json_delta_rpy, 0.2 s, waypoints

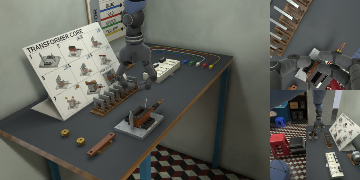R 476 -591 920, -1 0 -100, -89 46 1, 13, tips 0 -20 159, 15 16 161, -15 16 161. Camera 834 261 1390, -34 -82 -46, -92 40 -5

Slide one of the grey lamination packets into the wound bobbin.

{"arm": {"position": {"x": -16.4, "y": -49.9, "z": 0.5}, "rotation": {"roll": 0.1, "pitch": 0.0, "yaw": 17.5}, "thumb": {"thumb_x": 0.0, "thumb_y": -4.0, "thumb_z": -1.0}, "index": {"index_x": 0.0, "index_y": -0.9, "index_z": -0.3}, "middle": {"middle_x": 0.0, "middle_y": -1.0, "middle_z": -0.3}}}
